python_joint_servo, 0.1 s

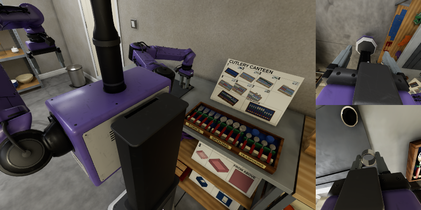R joints 98 14 -85 109 115 -97 4, 192 -642 949, 1 0 -100, -99 11 -1, 42. L joints 146 2 41 71 8 -100 69, 523 39 1182, 0 0 -100, 0 -100 0, 94. Torso joints 759. Base. Camera -304 209 1486, 52 -60 -60, -74 -67 3
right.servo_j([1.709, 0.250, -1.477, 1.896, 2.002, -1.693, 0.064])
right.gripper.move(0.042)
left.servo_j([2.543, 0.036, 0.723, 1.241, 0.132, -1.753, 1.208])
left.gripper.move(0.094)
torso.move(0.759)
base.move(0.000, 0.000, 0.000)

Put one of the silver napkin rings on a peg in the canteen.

right.servo_j([1.692, 0.350, -1.505, 1.991, 2.032, -1.716, -0.124])
right.gripper.move(0.032)
left.servo_j([2.544, 0.036, 0.724, 1.241, 0.133, -1.755, 1.208])
